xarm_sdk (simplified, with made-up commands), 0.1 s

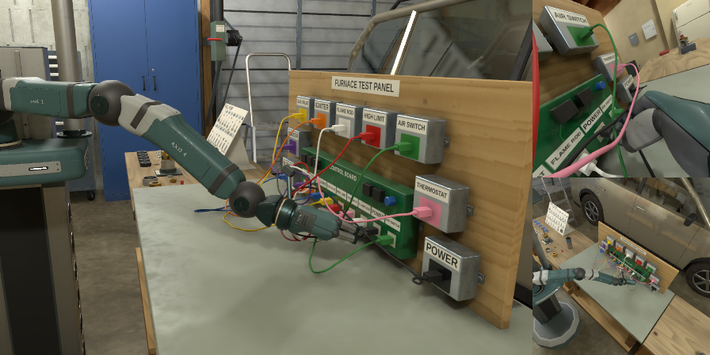R 528 734 61, -6 93 -37, 100 8 3, 0, tips 16 39 123, 17 56 124, 7 44 69. Base. Camera 1308 282 395, -92 30 -24, 31 95 0
arm.set_servo_cartesian([527.6, 734.2, 60.7, 175.4, -68.2, 98.9])
arm.set_gripper_position(0)
arm.move_thumb(16.0, 39.3, 122.7)
arm.move_index(16.9, 55.5, 123.9)
arm.move_middle(6.6, 43.5, 68.6)
base.move(0.0, 0.0, 0.0)

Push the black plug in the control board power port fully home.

arm.set_servo_cartesian([524.3, 740.6, 60.4, 175.4, -68.1, 99.4])
arm.move_thumb(16.0, 44.3, 121.7)
arm.move_index(16.9, 50.5, 122.9)
arm.move_middle(6.6, 43.5, 65.6)
